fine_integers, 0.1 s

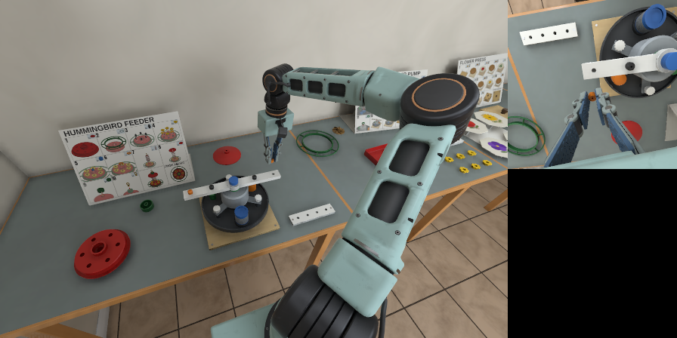R 530 -132 202, 1 0 -100, -12 99 0, 15. Base. Camera -4 110 727, 67 -22 -71, -31 -95 0
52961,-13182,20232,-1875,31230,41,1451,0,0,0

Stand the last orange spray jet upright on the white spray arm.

50109,-12252,21532,-3651,31155,103,47,-14,-3,0
